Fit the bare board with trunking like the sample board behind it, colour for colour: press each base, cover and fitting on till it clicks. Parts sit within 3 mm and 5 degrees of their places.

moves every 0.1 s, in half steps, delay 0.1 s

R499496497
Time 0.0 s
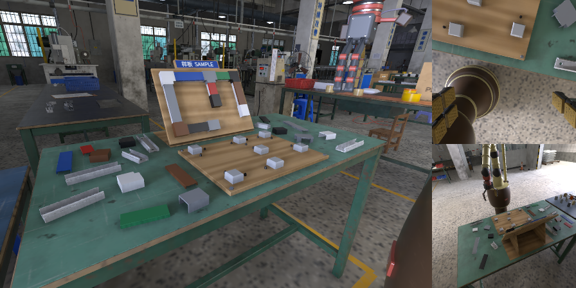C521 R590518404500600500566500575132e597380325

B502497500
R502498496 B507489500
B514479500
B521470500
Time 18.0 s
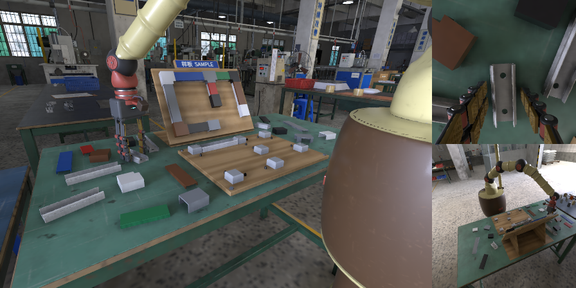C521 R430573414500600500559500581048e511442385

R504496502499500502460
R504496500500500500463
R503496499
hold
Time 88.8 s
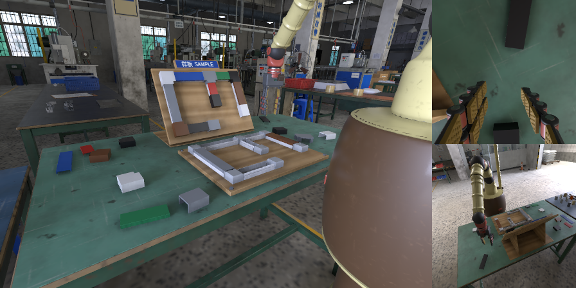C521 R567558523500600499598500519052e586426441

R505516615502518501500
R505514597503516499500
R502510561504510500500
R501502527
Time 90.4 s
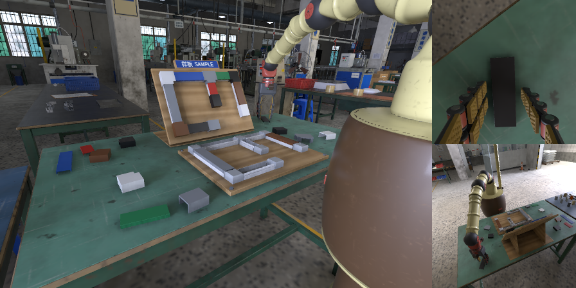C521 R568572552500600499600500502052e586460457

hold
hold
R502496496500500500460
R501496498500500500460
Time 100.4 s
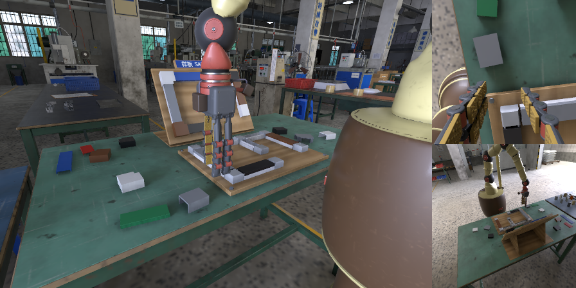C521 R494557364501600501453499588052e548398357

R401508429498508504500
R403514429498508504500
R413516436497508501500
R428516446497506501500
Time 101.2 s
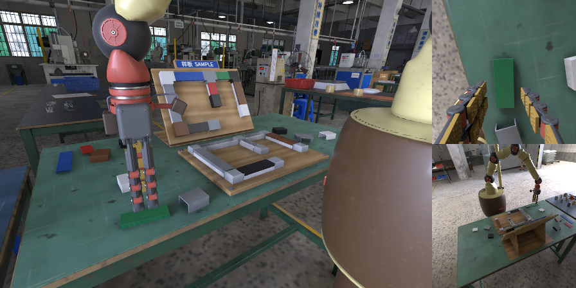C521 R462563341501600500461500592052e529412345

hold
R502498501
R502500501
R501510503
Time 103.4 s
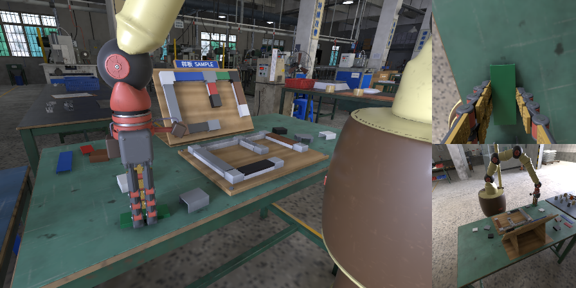C521 R461573341500600500461500592035e524420345

hold
hold
hold
hold
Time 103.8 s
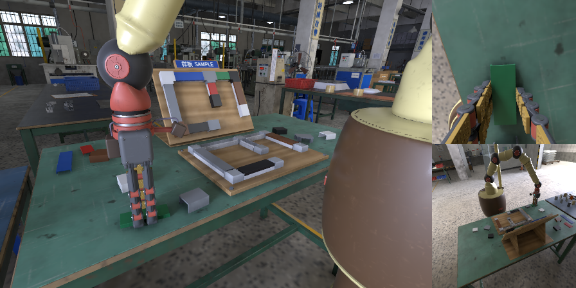C521 R461573341500600500461500592035e524420345

R502486501
R504468502
R506438507
R514418518
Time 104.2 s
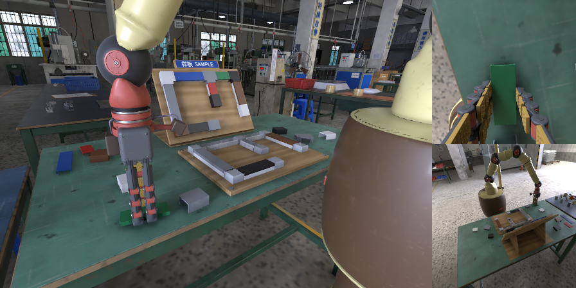C521 R461571341500600500461500592035e525418345

R530428545500498500500
R549456574500496500500
R563482596500496500500
R570494609501496498500
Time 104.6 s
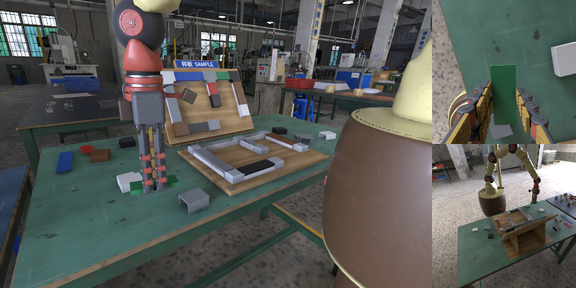C521 R467558350499600500460500592035e534407351

R572498614501494498500
R572496614503494499500
R575496613503496499500
R576496614503496499500
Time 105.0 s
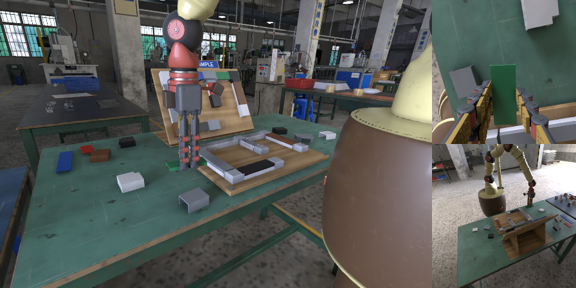C521 R481558374499600499456501590035e542402363

R576496614503494499500
R574498615503494499500
R574498615503496499500
R574498615503496499500
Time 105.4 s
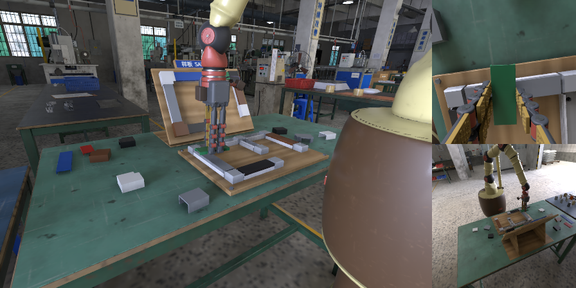C521 R497557398499600499453501588035e550400376

R574496615504494497500
R574496615504494497500
R574498615503496499500
R574502615503496499500
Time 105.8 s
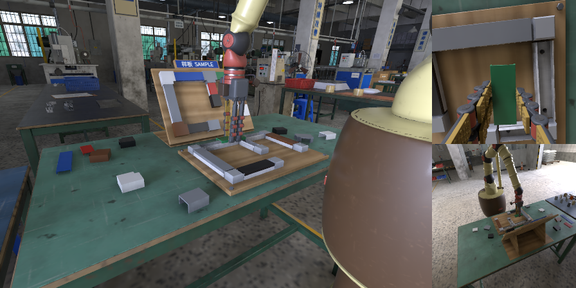C521 R512557422500600499450501586035e558400388

R574508615503494499500
R572514614503494499500
R566516602503496499500
R554514586504496497500
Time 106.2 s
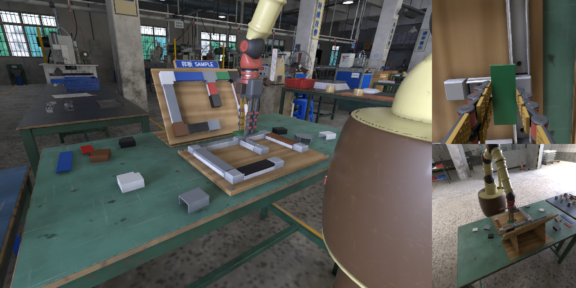C521 R528560446499600499446501584035e565403402

R536508555
R518504526
R505500509
hold
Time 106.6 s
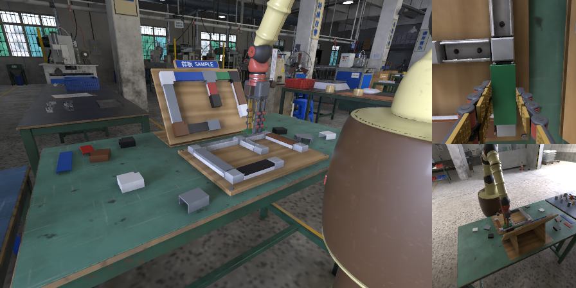C521 R536562459500600499445500583035e569406410

R500496500
hold
hold
R501504498
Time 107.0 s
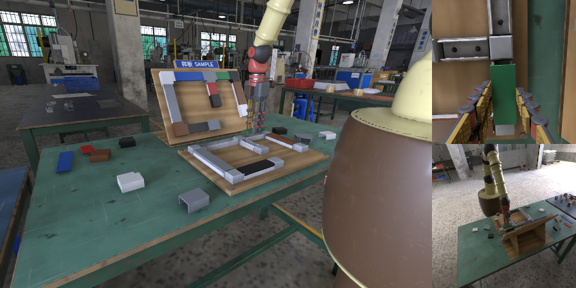C521 R536562460500600500445500583035e568406410

R500510496
R500516496
R501516498
R503518499
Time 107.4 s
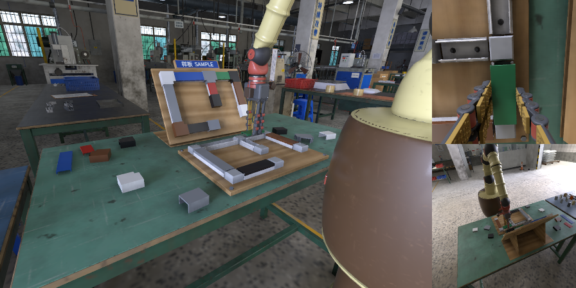C521 R536565459500600500445500583035e568408411

R503516499
R501514498
R503514499
R503518499
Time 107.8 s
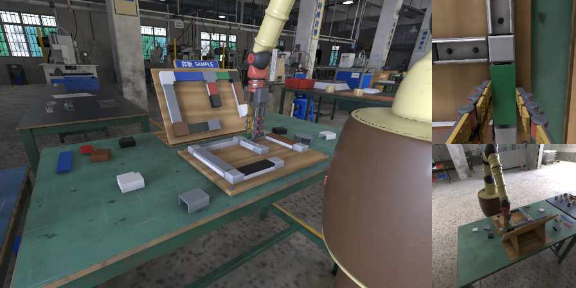C521 R536567459500600500445500583035e567410412

R503520499
hold
hold
R503510499
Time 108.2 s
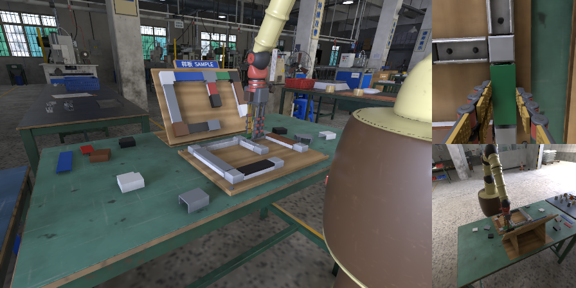C521 R536567459500600500445500583035e566410413

R503502499499500502517
R503500499
hold
hold
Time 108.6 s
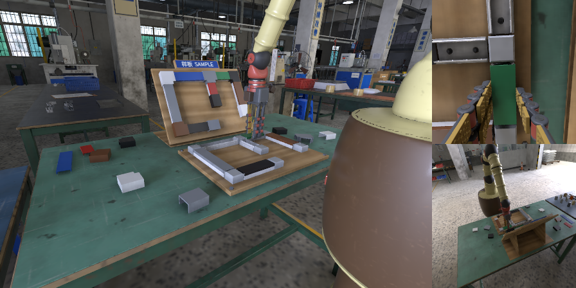C521 R536567459500600500445500583035e567410412

hold
hold
hold
hold
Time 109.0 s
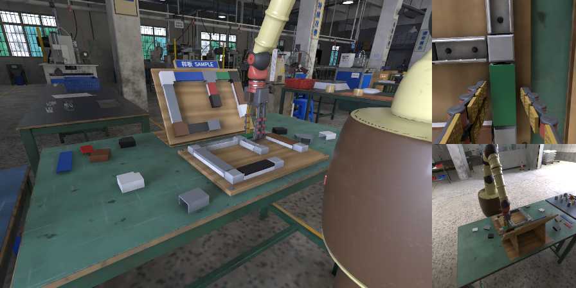C521 R536568459500600500445500583052e567410412

hold
hold
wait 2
R499496497
hold
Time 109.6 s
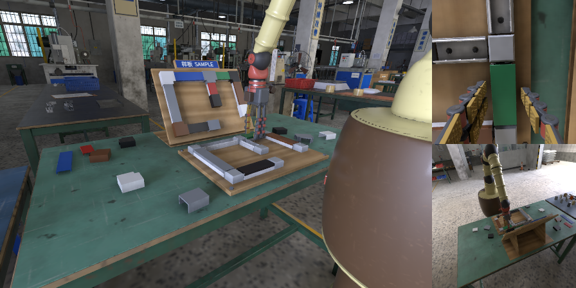C521 R536568459500600500445500583052e567410412

hold
hold
R503478499
R503458499
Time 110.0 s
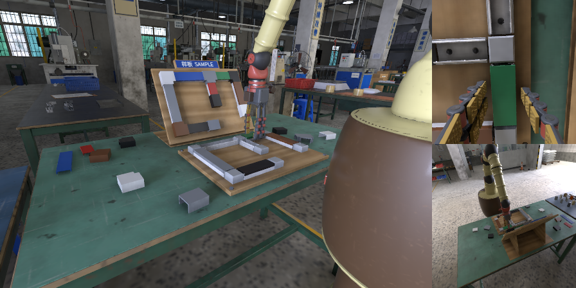C521 R536568459500600500445500583052e567410412

R501446498
R502452496
R500468500
hold
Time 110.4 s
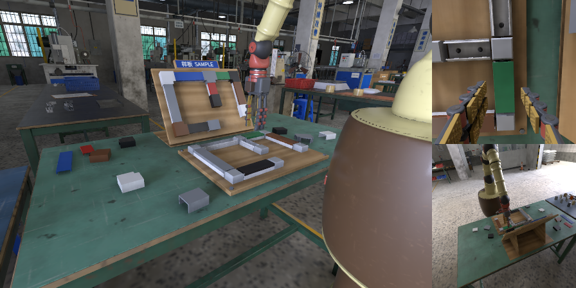C521 R536558459499600500445500583052e570404408

hold
hold
hold
B501502500
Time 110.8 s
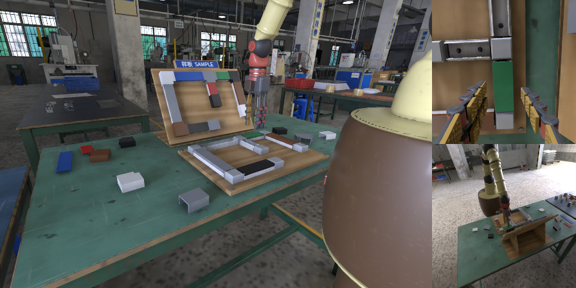C521 R536558459500600500445500583052e570403408

B503510500
B506521500
B509532500
B512542500
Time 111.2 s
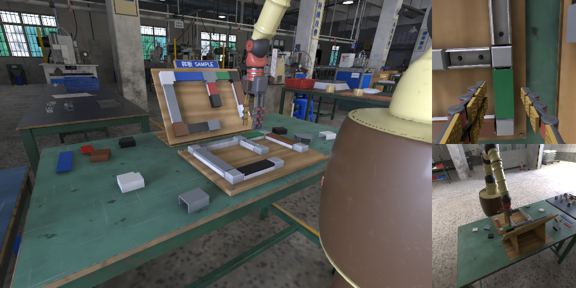C521 R531558456499600499445500583052e566403405

B514550499
B516556499
B517561500
B518564500
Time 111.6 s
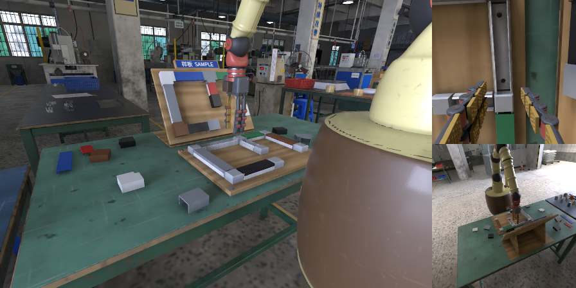C521 R512558443500600500445500583052e548403393

B518565500
B518564500
B517560500
B516554500
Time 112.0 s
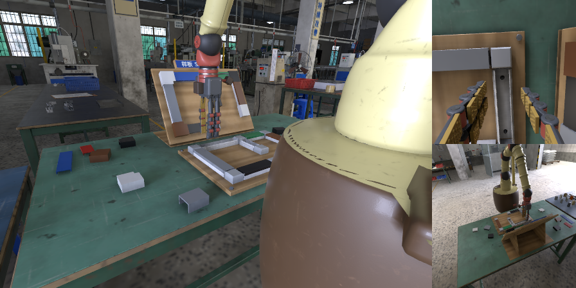C521 R488557428500600500445500584052e525403378

B513547499
B511538499
B508528500
B505517500
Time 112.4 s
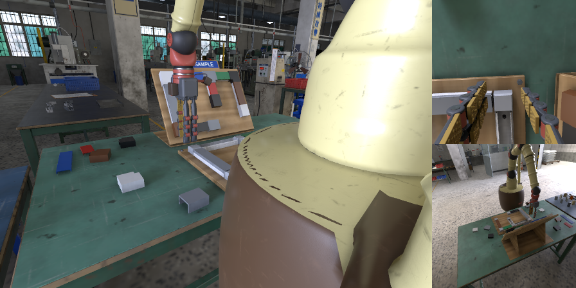C521 R472557417500600500445500584052e508403366

hold
hold
hold
hold
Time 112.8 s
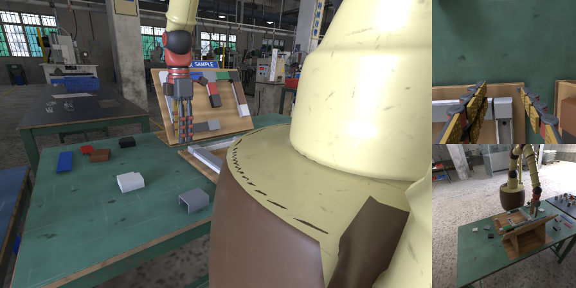C521 R470557416500600500445500584052e504403364

hold
R492498498500504500500
R481498502500510500500
R453498506500524500500
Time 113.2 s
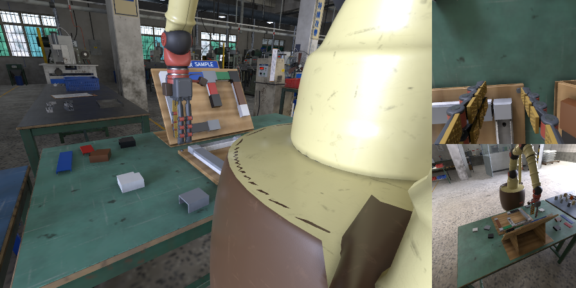C521 R469558416500600500447500585052e503403364

R425500509500538500500
R399502512500550500500
R385502514500556500500
R380504514499558502500
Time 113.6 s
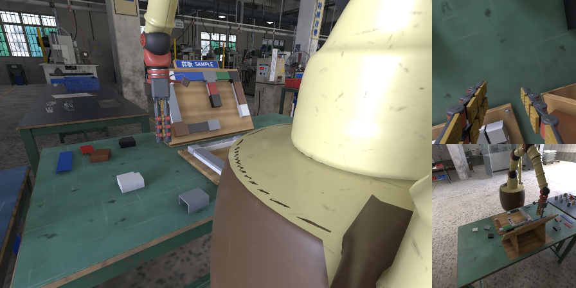C521 R451558419500600500475500597052e495408366

R381506513501560503500
R381508513501560503500
R380506514501560503500
R381506517501560503500
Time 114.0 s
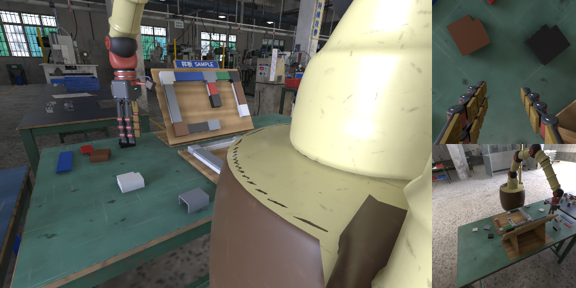C521 R425560422501600500519500598052e481418367

R381504517501560503500
R382504515501558503500
R385502514501558503500
R397500513501552503500
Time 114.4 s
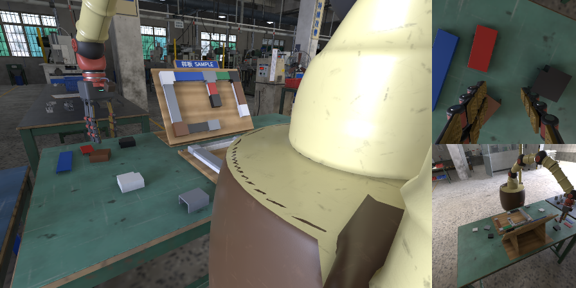C521 R399562426501600500559500581052e468431369

R414498513501544503500
R447496508501530503500
R476496504501514503500
R495494502501504503500
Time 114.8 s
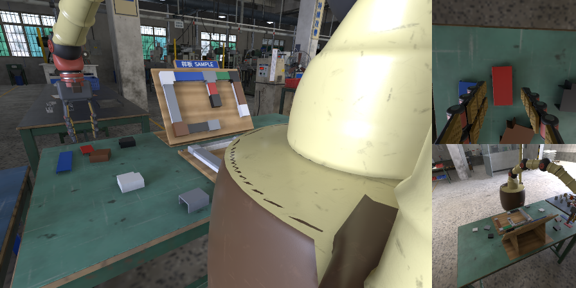C521 R383563428501600500579499561052e458445370

hold
hold
R503498499499500502500
hold
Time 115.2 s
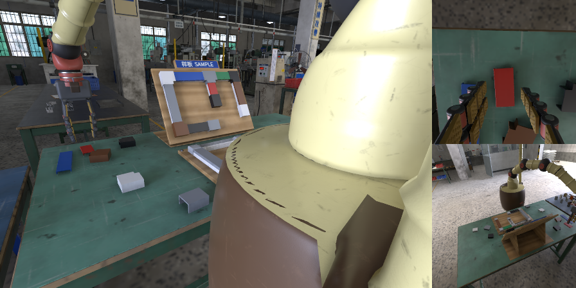C521 R382562428500600500579500561052e458446370

hold
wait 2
R504496500
R506494501
hold
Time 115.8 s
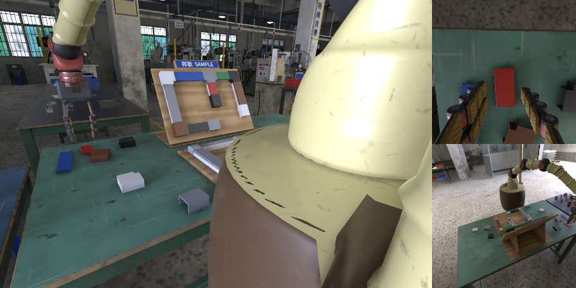C521 R382562428500600500580500561052e458446370

hold
hold
R504508497
R504522495
R507536494
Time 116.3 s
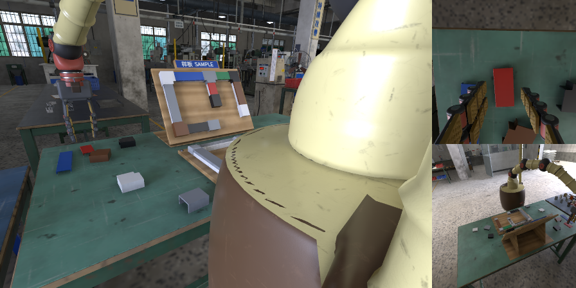C521 R383563428500600500580500561052e458446370

R506540496
R506534496
R504520497
R503506499
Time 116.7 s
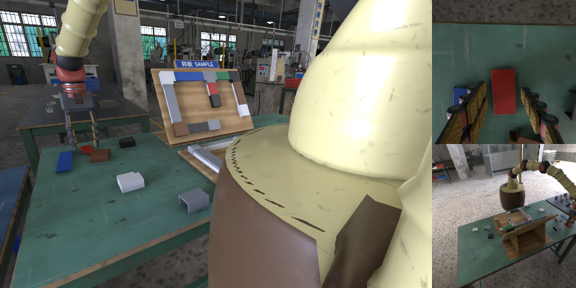C521 R383571427500600500580500561052e457451371

hold
hold
R504496500500500500460
R504498500500500500460
R503496499500500500460
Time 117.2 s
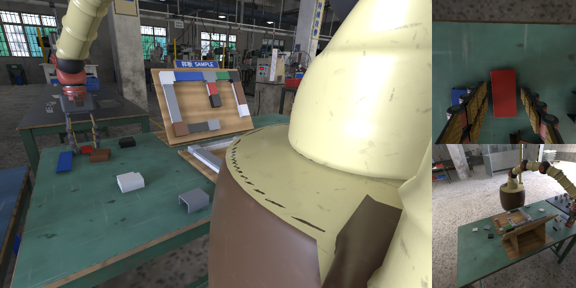C521 R383573427500600500579500561052e457451371

R503496499
hold
R504496500500500500460
R503496499500500500460
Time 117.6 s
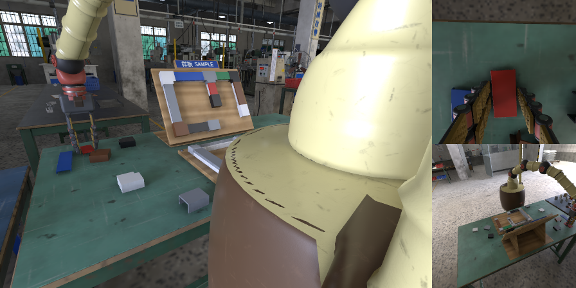C521 R383573427500600500579500561037e457452371

R503496499500500500464
hold
hold
hold
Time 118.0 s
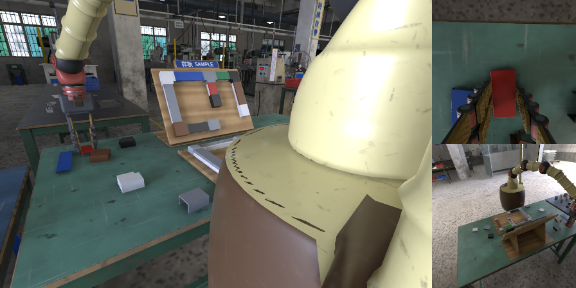C521 R383573427500600500579500561035e457452371

hold
R504482500
R504466500
R512438499
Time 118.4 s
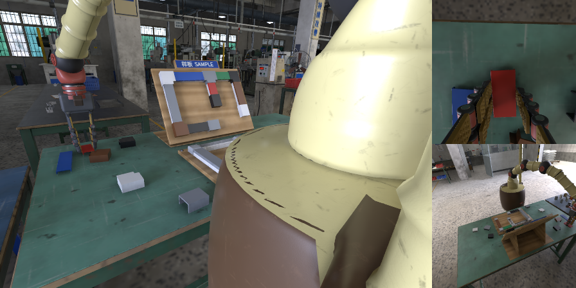C521 R383571427500600500579500561035e457451371

R527422495
R557430491
R587458484
R610484481498502499500
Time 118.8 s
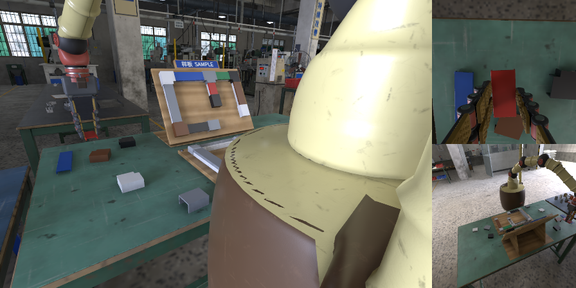C521 R391558426500600500579500561035e462437369

R622492480
R629498479498502499500
R630496482
R630496486499502497500
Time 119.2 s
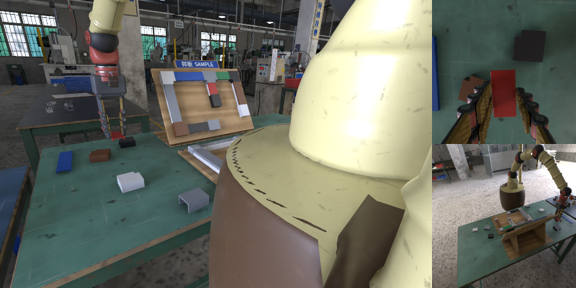C521 R417557421499600500580501560035e475421366

R630496492
R631498500499502497500
R633498505
R632498511501502498500
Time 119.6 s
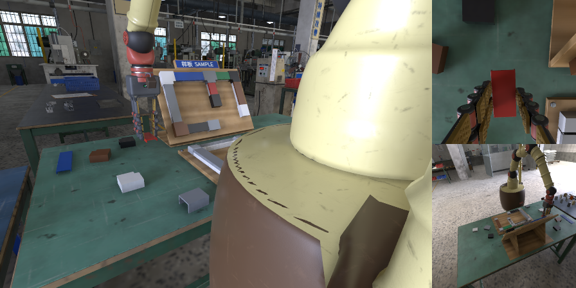C521 R445557420499600500581501558035e489411366

R631498513501502498500
R628498518499502497500
R629498521499502497500
R627496527501502498500
